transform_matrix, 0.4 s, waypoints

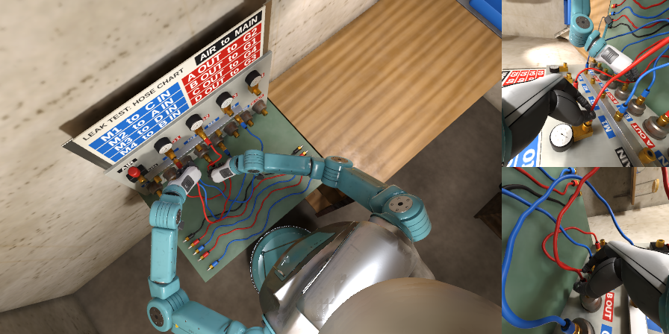R 546 20 936, 58 -3 -81, 6 100 0, 13, tips 15 27 124, 15 68 124, 6 42 73. L 559 118 1136, 68 0 -74, 0 100 0, 0, tips 16 -37 124, 16 -54 126, 7 -44 71. Base. Camera 236 106 2104, 19 -16 -97, -64 -77 0
right matrix: -0.812 0.057 0.581 0.546 0.048 0.998 -0.031 0.020 -0.582 0.003 -0.813 0.936; gripper: 0.013; thumb: 0.015 0.027 0.124; index: 0.015 0.068 0.124; middle: 0.006 0.042 0.073
left matrix: -0.737 0.004 0.676 0.559 0.004 1.000 -0.002 0.118 -0.676 0.001 -0.737 1.136; gripper: 0.000; thumb: 0.016 -0.037 0.124; index: 0.016 -0.054 0.126; middle: 0.007 -0.044 0.071
base: 0.000 0.000 0.000

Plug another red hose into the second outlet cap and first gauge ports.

right matrix: -0.810 0.057 0.583 0.543 0.048 0.998 -0.031 0.019 -0.584 0.003 -0.812 0.937; thumb: 0.015 0.028 0.124; index: 0.015 0.069 0.125; middle: 0.006 0.043 0.073
left matrix: -0.732 0.001 0.682 0.588 0.002 1.000 0.001 0.124 -0.682 0.002 -0.732 1.135; thumb: 0.020 -0.070 0.108; index: 0.023 -0.021 0.108; middle: 0.007 -0.044 0.067
